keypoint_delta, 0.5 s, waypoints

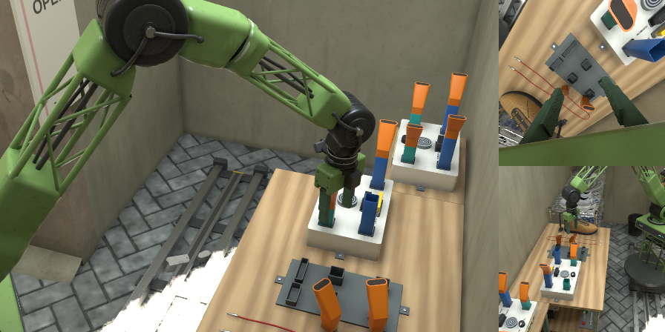R 199 823 972, 1 100 1, 74 -1 67, 68. Base. Camera 1049, 0 58 81, 100 -1 0

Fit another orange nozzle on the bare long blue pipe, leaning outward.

R469576386495499504503500494 B500500500
